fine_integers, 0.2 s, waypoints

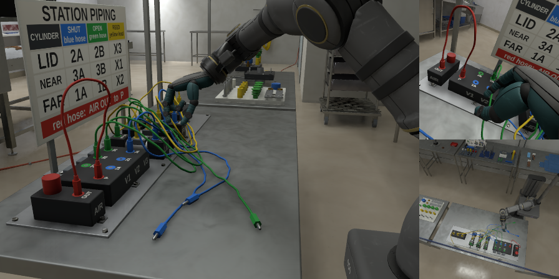R 513 -242 156, 12 42 -90, 99 -11 9, 11, tips 13 22 105, 13 56 106, 5 36 62. Base. Camera 297 477 357, 19 -93 -31, -98 -20 0
51261,-24213,15602,-21013,-19269,-5654,1128,1251,2234,10468,1288,5616,10570,531,3628,6234,0,0,0

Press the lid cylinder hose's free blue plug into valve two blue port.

47340,-25005,11602,-20332,-15726,-8266,1247,1276,2231,10377,1274,5597,10502,509,3645,6194,35,36,0
